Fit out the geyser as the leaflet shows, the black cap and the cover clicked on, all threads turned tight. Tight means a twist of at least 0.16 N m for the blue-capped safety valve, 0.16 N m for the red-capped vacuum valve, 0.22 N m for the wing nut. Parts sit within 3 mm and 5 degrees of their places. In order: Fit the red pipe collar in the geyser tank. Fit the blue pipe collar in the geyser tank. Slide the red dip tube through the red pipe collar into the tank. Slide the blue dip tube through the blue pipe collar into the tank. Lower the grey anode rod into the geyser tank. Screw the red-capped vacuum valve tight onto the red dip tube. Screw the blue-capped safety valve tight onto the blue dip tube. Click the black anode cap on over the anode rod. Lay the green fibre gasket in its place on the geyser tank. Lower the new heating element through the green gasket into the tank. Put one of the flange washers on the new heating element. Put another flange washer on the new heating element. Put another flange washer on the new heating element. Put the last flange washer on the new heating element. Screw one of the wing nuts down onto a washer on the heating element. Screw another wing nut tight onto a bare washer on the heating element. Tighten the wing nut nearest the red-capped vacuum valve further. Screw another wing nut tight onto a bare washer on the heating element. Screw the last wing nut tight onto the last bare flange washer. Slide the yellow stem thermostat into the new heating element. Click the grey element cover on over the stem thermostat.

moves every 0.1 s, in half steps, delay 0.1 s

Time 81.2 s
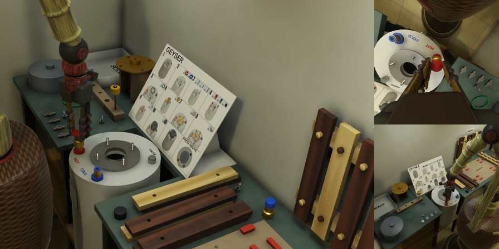C533 R428721576500600500412500547035e398558540

hold
hold
R499496498500492500500
R499496498500450500500
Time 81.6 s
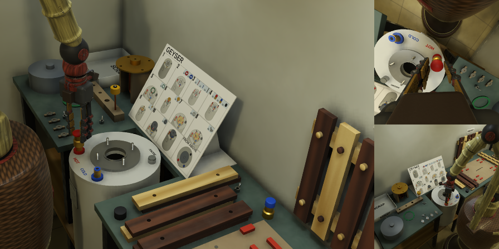C533 R428721576500600500412500547042e398558540

R501496497500406500500
R500498496500382500500
R498498497500378500500
R499496498500376500500
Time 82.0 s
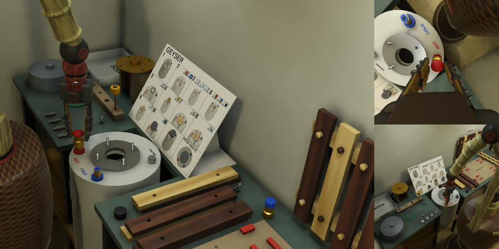C533 R428721576501600500400501492042e398558541

R499496498501376502500
R499496498501376502500
R500498496500378500500
R500498496500378500500
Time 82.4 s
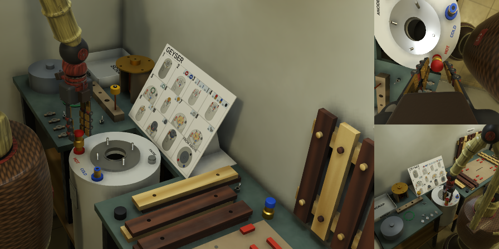C533 R428721576501600500454501411042e398558541

R498498497500376500500
R499496498500376500500
R499496498500376500500
R501496497500378500500
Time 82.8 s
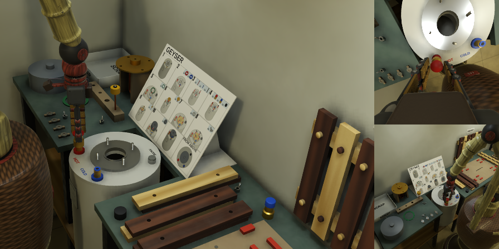C533 R428721576501600500530500405042e398558541

R500498496500378500500
R498498497500376500500
R498498497498376501500
R499496498500376500500
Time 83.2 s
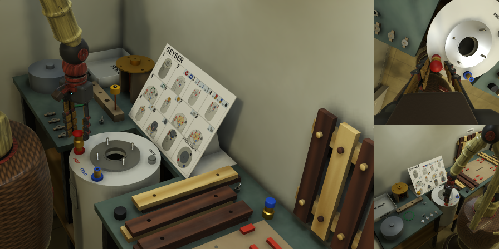C533 R428721576500600500597500474042e398558541

R499496498500378500500
R499496498500378500500
R499498498500376500500
R501498497500376500500e500502500
